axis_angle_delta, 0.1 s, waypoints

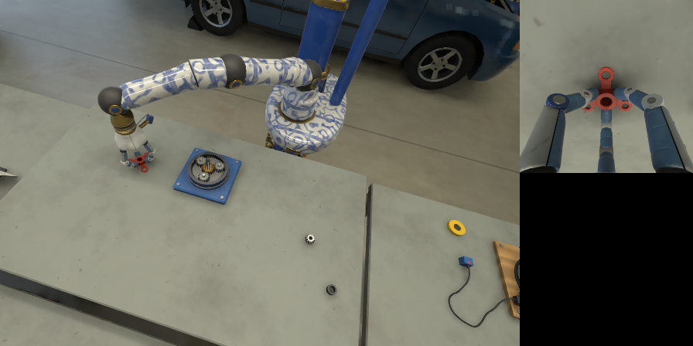R 514 -457 18, 1 0 -100, 66 75 0, 28, tips 0 -21 147, 19 11 147, -19 11 146. Base. Camera 937 18 774, -56 -8 -82, -29 95 11

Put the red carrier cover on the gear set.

position: -0.3 1.0 3.0; rotation: -0.04 -0.06 1.00 0.9; gripper: 1.3; thumb: 0.0 1.3 -0.6; index: -1.5 -0.8 -0.8; middle: 1.6 -0.9 -0.8
base: 0.0 0.0 0.0
